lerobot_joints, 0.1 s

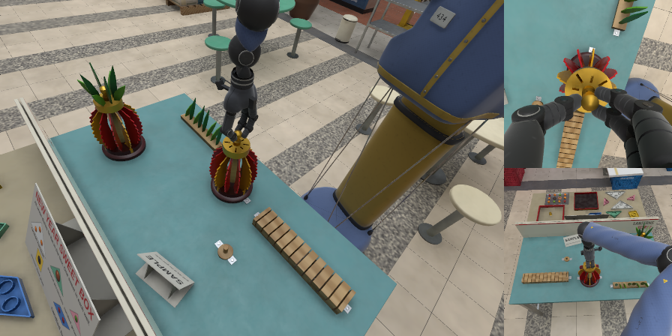R joints 104 23 -118 96 -67 12 -44, 788 -88 287, -3 -1 -100, -90 -44 3, 15, tips 0 -20 176, 15 19 178, -15 17 177. Torso joints 893. Base. Camera 1063 435 813, -37 -54 -76, -89 43 13
{"j1.pos": 104.1, "j2.pos": 23.2, "j3.pos": -118.4, "j4.pos": 96.3, "j5.pos": -67.1, "j6.pos": 11.6, "j7.pos": -44.0, "grip.pos": 10, "thumb_x.pos": 0.0, "thumb_y.pos": -19.5, "thumb_z.pos": 176.0, "index_x.pos": 15.2, "index_y.pos": 19.3, "index_z.pos": 177.6, "middle_x.pos": -15.2, "middle_y.pos": 16.6, "middle_z.pos": 177.4, "t1.pos": 893.4, "forward.pos": 0.0, "left.pos": 0.0, "turn_left.pos": 0.0}

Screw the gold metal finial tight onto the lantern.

{"j1.pos": 103.7, "j2.pos": 24.2, "j3.pos": -117.2, "j4.pos": 96.3, "j5.pos": -67.6, "j6.pos": 11.6, "j7.pos": -21.7, "grip.pos": 0, "thumb_x.pos": 0.0, "thumb_y.pos": -5.4, "thumb_z.pos": 170.6, "index_x.pos": 15.2, "index_y.pos": 8.8, "index_z.pos": 173.7, "middle_x.pos": -15.2, "middle_y.pos": 8.3, "middle_z.pos": 174.5, "t1.pos": 891.7, "forward.pos": 0.0, "left.pos": 0.0, "turn_left.pos": 0.0}
